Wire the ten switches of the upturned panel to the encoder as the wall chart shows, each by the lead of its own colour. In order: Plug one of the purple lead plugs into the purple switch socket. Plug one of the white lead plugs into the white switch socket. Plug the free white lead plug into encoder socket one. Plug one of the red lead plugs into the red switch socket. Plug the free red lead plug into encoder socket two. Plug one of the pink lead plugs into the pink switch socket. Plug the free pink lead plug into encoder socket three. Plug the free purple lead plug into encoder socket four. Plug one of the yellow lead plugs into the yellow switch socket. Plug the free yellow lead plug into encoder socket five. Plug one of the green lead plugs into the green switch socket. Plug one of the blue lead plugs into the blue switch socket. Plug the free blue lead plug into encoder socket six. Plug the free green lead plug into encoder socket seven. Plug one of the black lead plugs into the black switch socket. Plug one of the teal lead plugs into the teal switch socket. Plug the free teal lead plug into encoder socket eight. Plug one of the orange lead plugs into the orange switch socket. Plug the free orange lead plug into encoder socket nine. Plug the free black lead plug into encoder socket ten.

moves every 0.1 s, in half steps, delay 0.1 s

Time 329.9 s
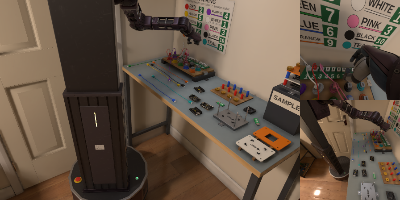C532 R568615603498592540599497511011t514523591i514556592m505537562r492534555l482533550e481578594

R445510439445490512500e474458526
R445526449444492510500e463472518
R444538458441498507500e451474514
R446542462442504503500e450466516
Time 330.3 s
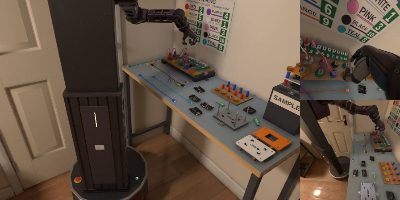C532 R558615589491599505599508512011t514523591i514556592m505537562r492534555l483533550e475570599

R448544463441510500500e452462515
R449546464442514498500e462466512
R450548467443518497500e469482505
R451552468445518495500e473508493
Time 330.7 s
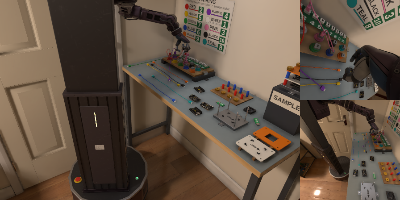C532 R547623580488594467599513501011t514523591i514556592m505537562r492534555l483533550e465563602

R451556468447520495500e478538479
R451560465450522494500e486556471
R451568463453522494500e499560467
R455572463462518495500e511554471
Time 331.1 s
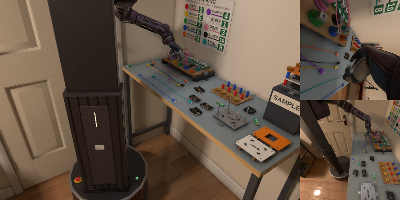C532 R538634572484577438598507483011t514523591i514556592m505537562r492534555l483533550e461569599

R465572470478510497500e518538478
R475572477e520526485
R483562486e521518491
R490548493e522514493
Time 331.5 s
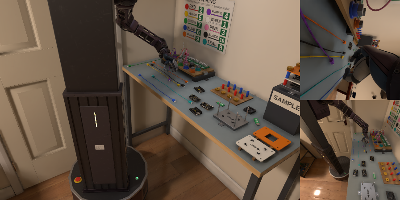C532 R530648566480564426597500475011t514523591i514556592m505537562r492534555l483533550e463577594

R494526498e514508498
Re506502499
hold
R498498499
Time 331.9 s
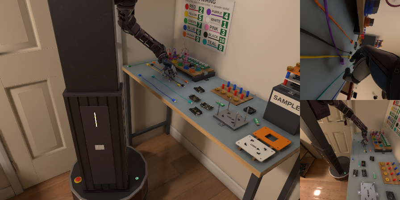C532 R529655565480564426597500475011t514523591i514556592m505537562r492534555l483533550e466579593

hold
hold
hold
R500500500
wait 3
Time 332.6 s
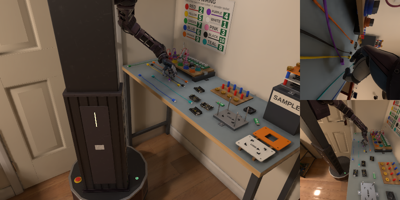C532 R529655565480565426597501475011t514523591i514556592m505537562r492534555l483533550e466579593

R504508498505500521500e539480518
R507518500509500539500
R508522503509500533500
R503518500
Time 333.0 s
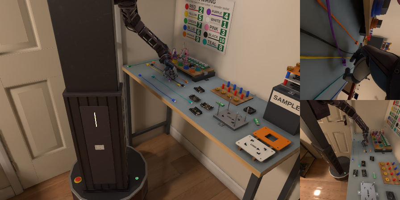C532 R530657565470563429595517475011t514523591i514556592m505537562r492534555l483533550e473576595

R494510498
R488502499
R487500501
R488498499
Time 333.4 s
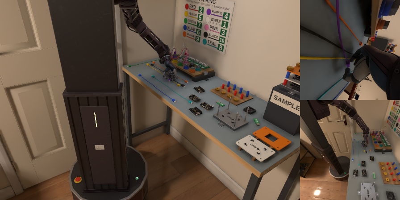C532 R529659565468563429595520475011t514523591i514556592m505537562r492534555l483533550e475577595

R491500499
R491500499
R494504498
R498506499
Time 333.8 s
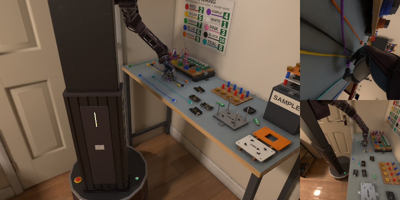C532 R528660565468563429595520475011t514523591i514556592m505537562r492534555l483533550e474577595

hold
R500502500t500505500i501494500
hold
Ri501494500
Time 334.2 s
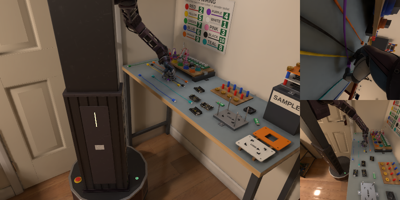C532 R528660565468563429595520475009t514525591i514555592m505537562r492534555l483533550e474578595

Ri501494499
Rt500501500i501494499
Rt500498500i500498499
Rt501501499i501496498
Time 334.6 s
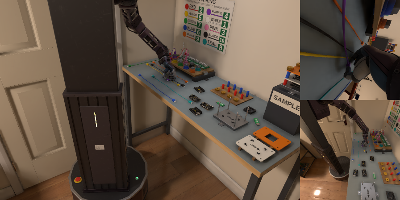C532 R528660565468563429595520475004t514527591i515550593m505537562r492534555l483533550e474578595

Rt501504498i501494497m500500497r500500497l500500498
hold
Rt500504498
Rm500500497r500500498l500500498
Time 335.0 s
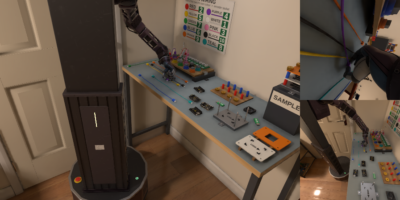C532 R528661565468563429595520475003t515527590i515549592m505537559r492534553l482533548e474578595

Ri501495498r500500498
Rr500500498l501500498
Rm500500497r500500498l501501498
R497502498499500494500
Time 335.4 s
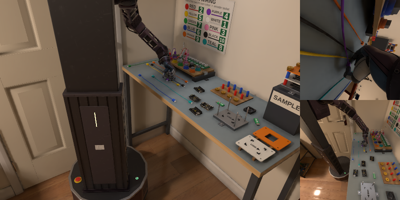C532 R528661565468563429595520475003t515527590i515549592m505537557r492534551l483533546e474578595

R496504499496500485500
R496504499493500475500r499501499l500501499e483518486
R496504499492500473500e488518486
R497504498493500478500
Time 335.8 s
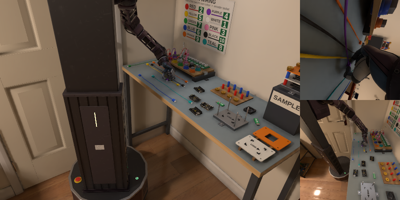C532 R528661565475564427596508474003t515527590i515548592m505537555r492535549l483534545e471580593

R500504497496500488500
hold
hold
Rt501506498i501493497
Rt501512495i502488494
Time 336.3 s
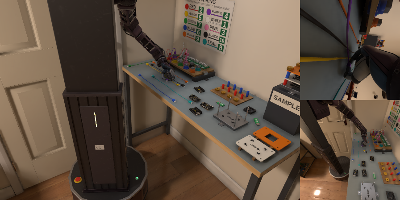C532 R528661565480564426597500474004t514526590i515548592m505537555r491535549l482534544e470582591

Rt503518491i504483489
R498502499t503519490i504483488m500501499r500501499l500500499
Ri503482488r500501498
hold
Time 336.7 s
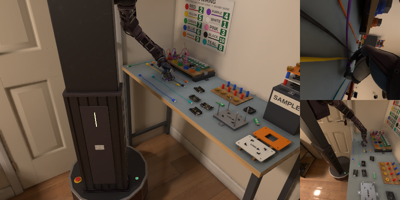C532 R528661565480564426597500474003t514526590i516548592m505537554r491535549l482535544e470582591

Rt502520489m500500499
hold
hold
R503482495e503480517
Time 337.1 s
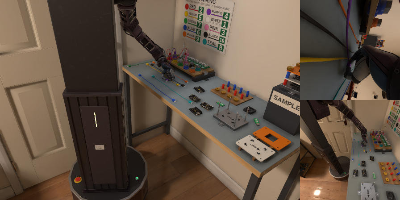C532 R528661566480564426597500474003t514527590i515548592m505538553r491536547l482534543e470582591

R510460493501500498500e505460531
R528438488506504492500t503520489i504481486l500501499e511442540
R542430483510508483500e519442535
R559432478517510473500e520456527
